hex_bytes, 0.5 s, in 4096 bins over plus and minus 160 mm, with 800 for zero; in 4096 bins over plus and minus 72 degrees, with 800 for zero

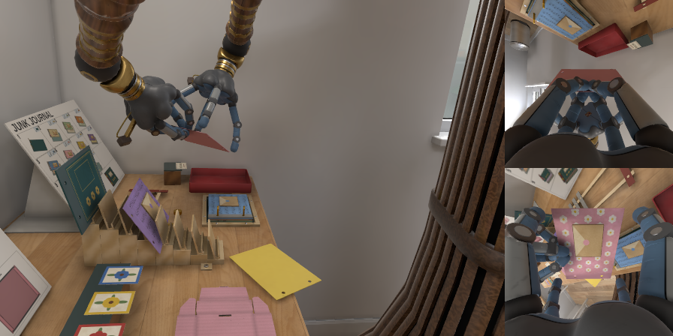R -136 201 944, -31 84 -45, 92 39 8, 195, tips 0 -108 179, 108 0 179, 0 109 178, -109 0 179. L -170 188 895, 45 58 67, -82 57 6, 1, tips 0 10 177, 11 0 178, 0 -11 178, -10 0 178. Base. Camera 434, 2 30 95, 100 -6 0

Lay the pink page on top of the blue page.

7FE7FE8B78057FB7FC000800800800800800800800800800800800800800800800800800800FFF800800800800800800800800800800800800800800800
